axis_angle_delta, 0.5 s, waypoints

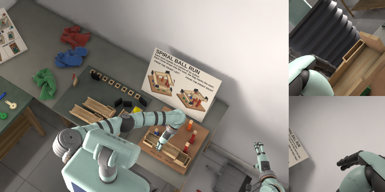R 457 -463 1133, 50 29 -82, 71 41 58, 81, tips 13 -10 103, 18 89 104, 3 90 105. L 407 -46 810, -6 3 -100, 100 -6 -6, 53, tips 12 -9 105, 17 -75 107, 3 -73 106. Base. Camera -203 -299 2501, 42 25 -87, 53 -85 1

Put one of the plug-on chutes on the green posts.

right position: 0.0 0.0 0.0; thumb: 0.0 0.0 0.0; index: 0.0 0.0 0.0; middle: 0.0 0.0 0.0
left position: 0.0 0.2 1.3; rotation: -0.70 -0.66 -0.29 0.1; gripper: 6.8; thumb: 0.0 1.0 0.0; index: 0.0 -0.8 -0.2; middle: 0.0 -0.8 0.0
base: 0.0 0.0 0.0
